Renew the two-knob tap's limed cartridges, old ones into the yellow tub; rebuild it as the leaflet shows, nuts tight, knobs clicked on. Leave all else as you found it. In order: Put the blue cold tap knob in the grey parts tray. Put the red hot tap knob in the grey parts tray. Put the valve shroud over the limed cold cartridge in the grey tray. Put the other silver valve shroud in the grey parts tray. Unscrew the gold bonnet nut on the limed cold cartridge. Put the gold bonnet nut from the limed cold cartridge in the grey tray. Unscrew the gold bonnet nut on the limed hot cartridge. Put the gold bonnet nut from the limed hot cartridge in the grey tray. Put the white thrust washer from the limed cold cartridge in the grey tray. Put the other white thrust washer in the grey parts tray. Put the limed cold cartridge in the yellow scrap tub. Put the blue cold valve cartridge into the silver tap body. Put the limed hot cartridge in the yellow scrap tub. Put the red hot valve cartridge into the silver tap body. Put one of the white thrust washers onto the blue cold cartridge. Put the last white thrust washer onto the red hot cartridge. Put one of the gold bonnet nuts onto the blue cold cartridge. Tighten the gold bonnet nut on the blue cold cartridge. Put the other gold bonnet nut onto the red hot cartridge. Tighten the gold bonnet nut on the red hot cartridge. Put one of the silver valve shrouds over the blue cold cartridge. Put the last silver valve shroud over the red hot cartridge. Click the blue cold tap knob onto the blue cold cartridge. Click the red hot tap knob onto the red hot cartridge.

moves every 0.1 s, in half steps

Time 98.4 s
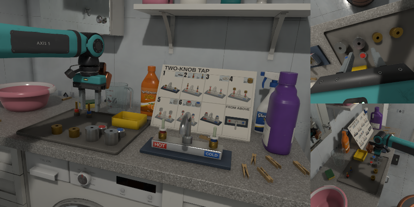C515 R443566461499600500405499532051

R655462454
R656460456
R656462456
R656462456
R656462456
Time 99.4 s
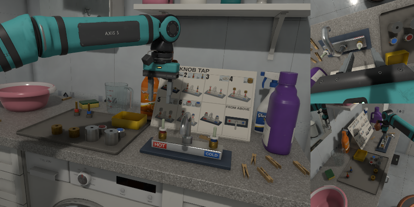C515 R503552445499600500405499532051

R654462456
R652464457
R654472456
R648494458
R635536463499500498500
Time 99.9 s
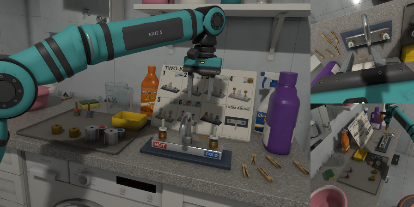C515 R537546435499600500405499532051

R606576470
R568608481
R534620488
R509614497
R501598497
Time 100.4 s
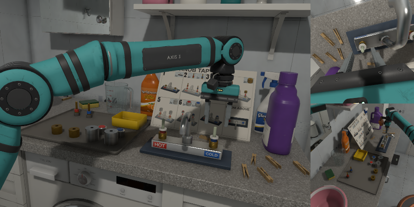C515 R549568432500600500405500532051

R497576499
R497552499
R497528499
hold
hold
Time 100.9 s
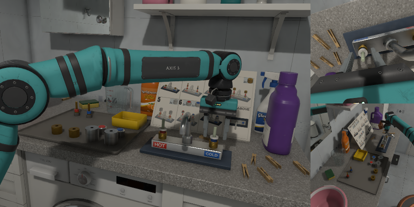C515 R549577432500600500405500532051

hold
hold
hold
R496496501
R494496502
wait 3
R497496499500500500467
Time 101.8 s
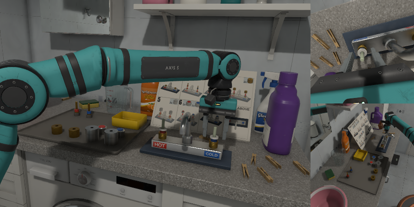C515 R549577432500600500405500532051

hold
hold
hold
hold
R497484499
R497466499
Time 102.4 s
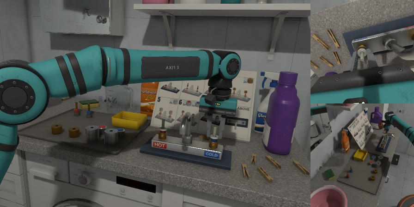C515 R549576432500600500405500532026

R497442499
R497422499
R490394501
R480366505
R447366518
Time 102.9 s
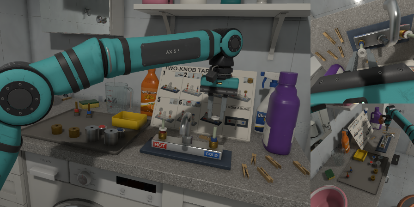C515 R547557433500600500405500532026

R410388535
R373436549
R353478558
R343514561
R341530562
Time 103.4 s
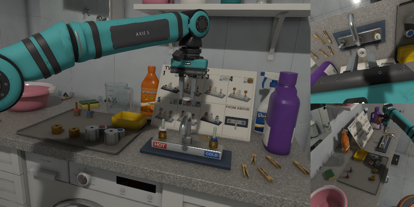C515 R522548443500600499405500532026

R340534563
R340534563
R340534565
R342534564
R342536564
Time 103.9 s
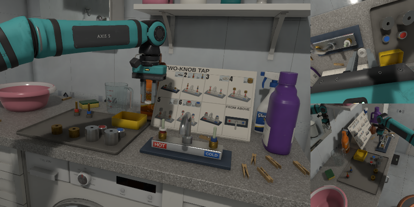C515 R490556456500600499405501532026

R341534562
R340534562
R340534563
R340536565
R342536564
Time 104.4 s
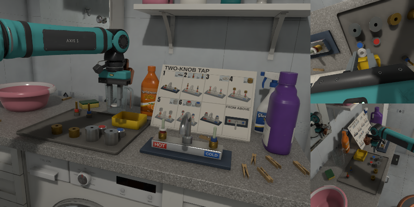C515 R458564469501600499405501532026

R342540564
R346546563
R364564554
R390584543
R429592528
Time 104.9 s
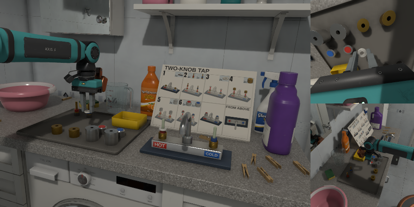C515 R430576481501600499405501532026

R465590514
R489580504
R497570499
R499556498
R499542498
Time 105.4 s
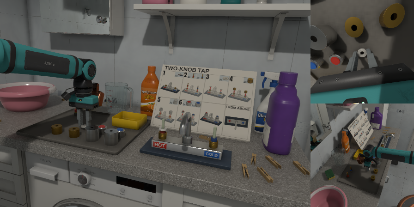C515 R428592482500600500405500532026

R499526498
hold
hold
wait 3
R502498499
hold
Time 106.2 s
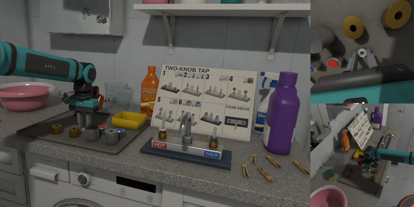C515 R428595482500600500405500532026

hold
R501498497
hold
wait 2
R499498498500500500520
hold
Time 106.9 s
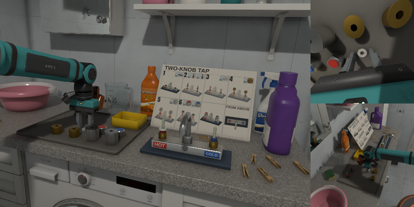C515 R428595482500600500405500532046

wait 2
R499496498
R499480498
R499460498
R499432498
R501414497
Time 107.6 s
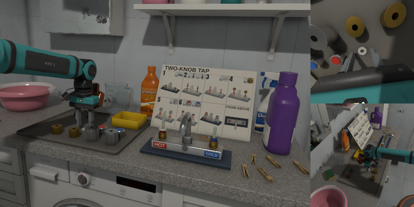C515 R428591482500600500405500532046

R528406484
R567408467
R605424450
R631442439
R643456435
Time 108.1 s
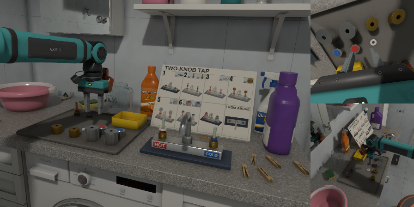C515 R439574477500600500405500532046

R648464431
R650466430
R649466429
R649466429
R650468430
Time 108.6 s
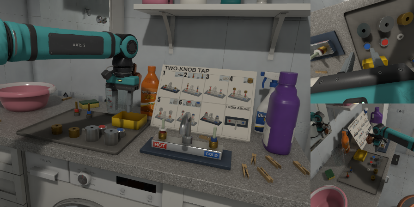C515 R472566462499600500405499532046

R650468430
R650474430
R638492434
R622516442
R585546458
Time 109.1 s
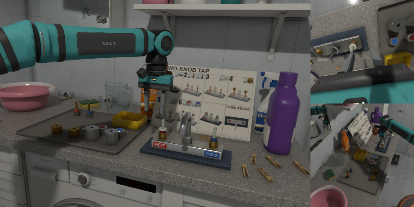C515 R499562450499600500405499532046

R545568478
R516572490
R501562497
R499540498
R497520499
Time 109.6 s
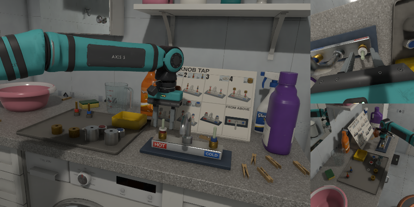C515 R507576446500600500405500532046

hold
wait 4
R496498499
hold
hold
hold
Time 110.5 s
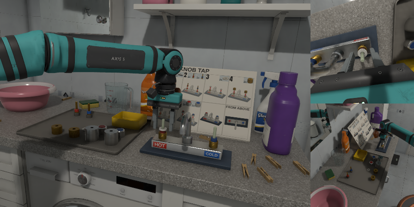C515 R507577446500600500405500532046

R496496499500500500471
hold
hold
hold
hold
R497484499
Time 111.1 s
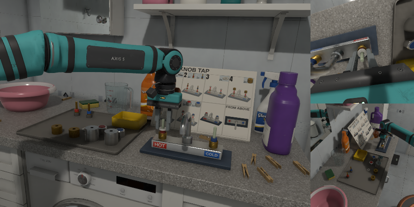C515 R507577446500600500405500532026

R497466499
R497442499
R496426501
R463426515
R419440534
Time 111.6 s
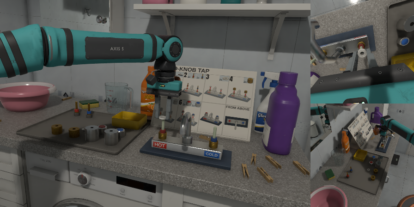C515 R505565447500600500405500532026

R372466552
R348488562
R341510566
R339518567
R337522568
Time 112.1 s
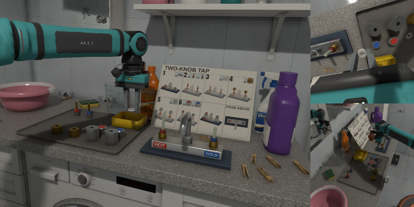C515 R475565460500600499405501532026

R336522566
R335522566
R337522568
R337522568
R337522568
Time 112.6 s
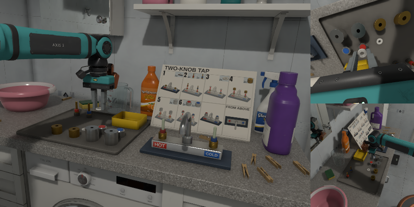C515 R445569472501600499405501532026

R337524568
R339528567
R352542563
R372560554
R413574536
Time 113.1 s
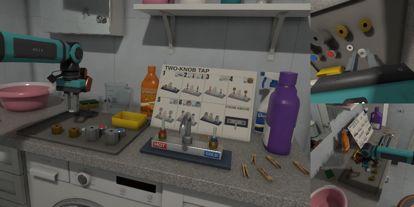C515 R412578487501600499405501532026

R451578518
R483576506
R496570499
R499558498
R499544498
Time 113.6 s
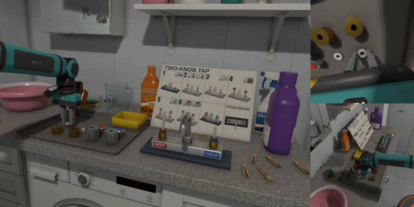C515 R408591488500600500405500532026

R501526497
hold
hold
R499498498
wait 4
R501498497
hold
hold
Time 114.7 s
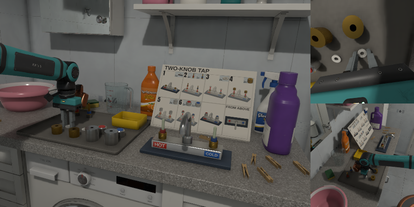C515 R409595488500600500405500532026

R501498497502500499512
hold
hold
hold
R500490500
R500470500
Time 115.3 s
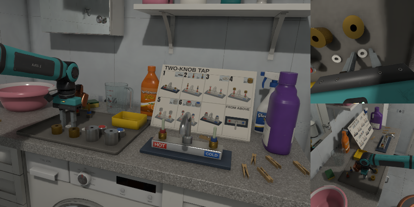C515 R409595488500600500405500532038

R499446498
R499420498
R514408491
R548404480
R587412462
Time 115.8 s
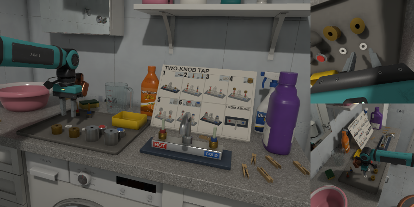C515 R411580487500600501405500532038

R620428449
R637444443
R646454440
R648460439
R650460437
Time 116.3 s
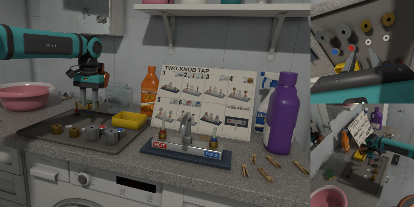C515 R437568477499600501405499532038

R650462437
R650462437
R650462437
R650462437
R650462437
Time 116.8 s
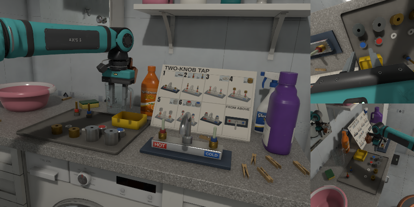C515 R468561464499600501405499532038

R650462439
R650462439
R648462439
R648462439
R648460437
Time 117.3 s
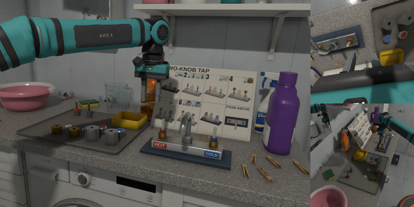C515 R498553452499600501405499532038

R648462437
R648462437
R648464439
R648470439
R643492441
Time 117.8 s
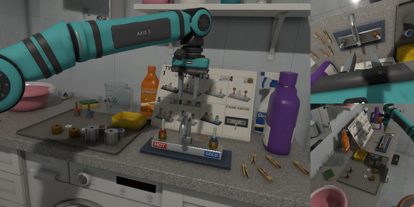C515 R529546440499600501405499532038

R628534446
R602578457
R564610472
R533618485
R511602494
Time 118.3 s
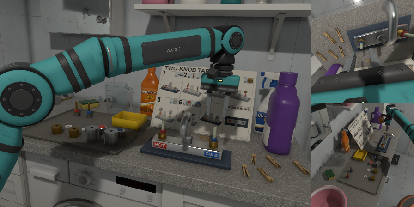C515 R548558432499600501405499532038

R501580497
R497558499499500498500
R497538499
hold
R498506501
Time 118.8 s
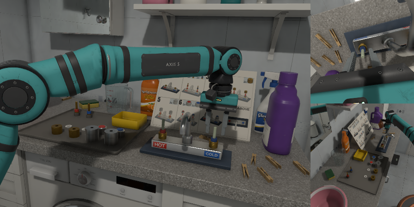C515 R549573432500600500405500532038

hold
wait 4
R496496499
hold
hold
hold
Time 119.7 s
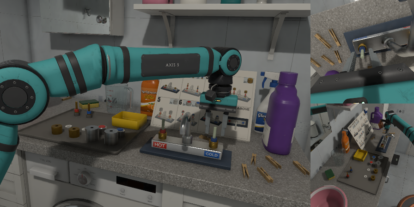C515 R549574432500600500405500532038

R497496499500500500462
hold
hold
hold
R497494499
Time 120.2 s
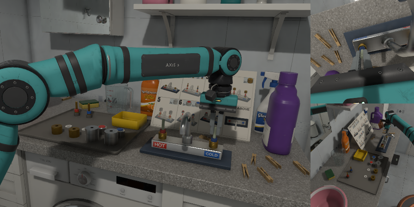C515 R549573432500600500405500532009

R496472499
R496440499
R496398501506500498500
R499364503511500496500
R492344509519500494500
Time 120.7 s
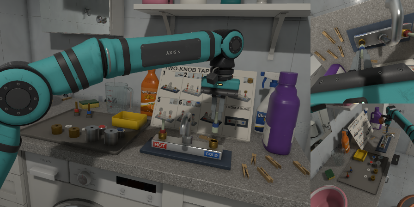C515 R549558433501600504405500532009

R483338518523500492500
R456362544527500491500
R425398572528502490500
R398450598528502489500
R384490611528502488500
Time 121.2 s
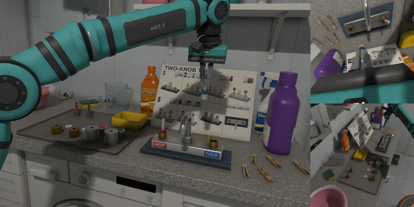C515 R539536443507598519405500533009

R379520616528500490500
R377534617530500490500
R377538615531500491500
R377538615530502490500
R377538615530502490500
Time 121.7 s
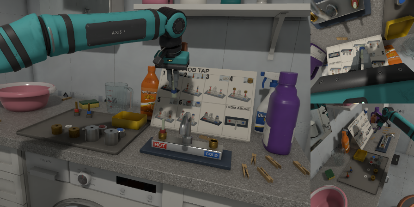C515 R513543469515591540406501533009

R377540615530500489500
R376540616529500492500
R377540614529500492500
R381548612527500493500
R385560605524500491500
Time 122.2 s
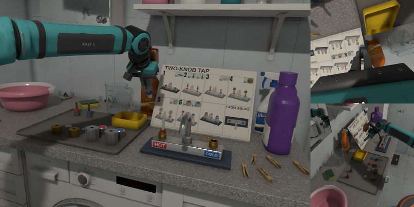C515 R492551490520581555406500534009

R402580588517500494500
R426600565
R454596538
R476576517
R489544504
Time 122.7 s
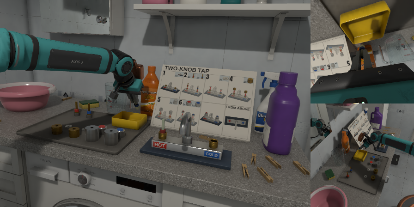C515 R478568503522577560406500534009

R496520499
hold
hold
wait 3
R499502498
R500508500
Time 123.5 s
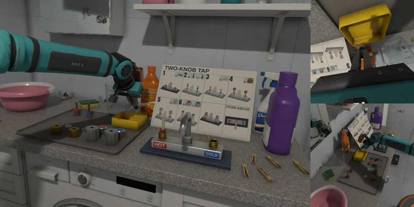C515 R477571503522577560406500534009

R500522500502498499500
R498536501502494499500
R497546499
R497550499500496500500
R497544499
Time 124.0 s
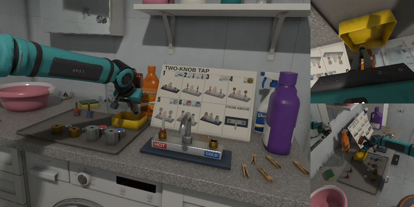C515 R478578503520576561405500531009

R497536499
hold
R497508499
hold
hold
